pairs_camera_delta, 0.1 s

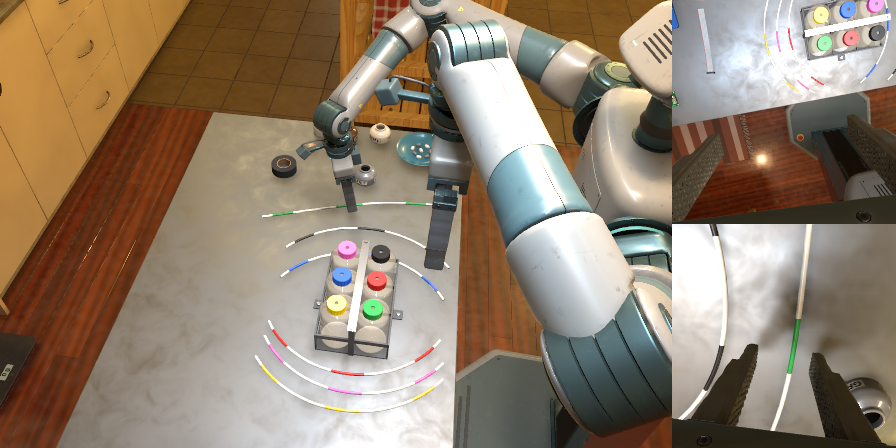R 36 -65 1584, 17 65 74, -12 -74 67, 53. L 141 -3 853, 1 67 74, 20 -73 66, 128. Camera 1167, 0 -67 -74

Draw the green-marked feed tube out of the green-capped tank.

R: position x=+0 y=-37 z=-41 rotation rx=+0.0 ry=+0.3 rz=-0.3 | L: position x=+0 y=+0 z=+0 rotation rx=+0.0 ry=-0.1 rz=+0.1
